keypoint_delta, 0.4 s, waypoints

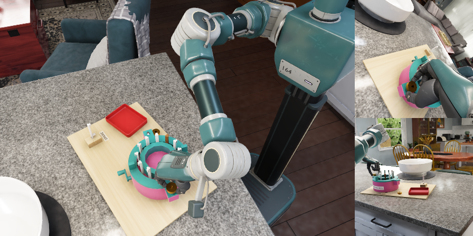R -18 613 307, -2 100 6, -91 -5 41, 13, tips 16 27 124, 15 67 125, 6 44 74, -10 40 66, -21 39 59. Base. Camera 721, 0 75 66, 100 1 0

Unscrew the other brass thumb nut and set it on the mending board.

R499499501491499516511502483t500512497i501489497m500500497r500500497l500500497 B500500500
